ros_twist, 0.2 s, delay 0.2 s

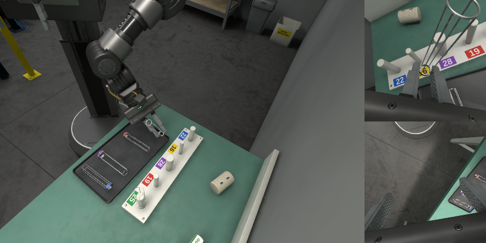R 387 13 365, 0 0 -100, 0 100 0, 110. L 616 387 130, 47 54 -69, 35 -84 -42, 18. Camera 1002 361 679, -60 15 -78, 13 99 10

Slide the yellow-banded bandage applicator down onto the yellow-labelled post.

right_twist: {linear: {x: 0.000, y: 0.000, z: 0.000}, angular: {x: 0.00, y: 0.00, z: 0.00}}
right_gripper: {position: 0.110}
left_twist: {linear: {x: 0.022, y: 0.096, z: -0.003}, angular: {x: -0.48, y: -0.61, z: 0.77}}
left_gripper: {position: 0.015}
